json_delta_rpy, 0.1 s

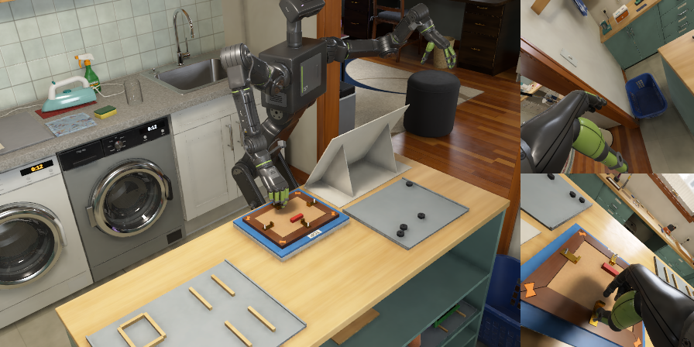R 304 -549 67, 0 -1 -100, 95 -30 0, 11, tips 15 27 124, 15 63 125, 7 43 73, -10 41 65, -22 40 57. L 508 338 330, 0 0 -100, -100 0 0, 96, tips 15 12 123, 21 -106 124, 4 -106 125, -13 -107 122, -28 -104 102. Base. Camera 1179 -1758 1061, -53 68 -50, 81 59 -6

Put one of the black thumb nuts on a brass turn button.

{"right": {"position": {"x": 5.0, "y": -0.1, "z": 7.0}, "rotation": {"roll": 0.3, "pitch": -0.3, "yaw": 2.1}, "grip": 0.13, "thumb": {"thumb_x": -0.1, "thumb_y": 1.7, "thumb_z": 0.1}, "ring": {"ring_x": 0.0, "ring_y": 0.1, "ring_z": 1.8}}, "left": {"position": {"x": -0.1, "y": 0.5, "z": -0.1}}}
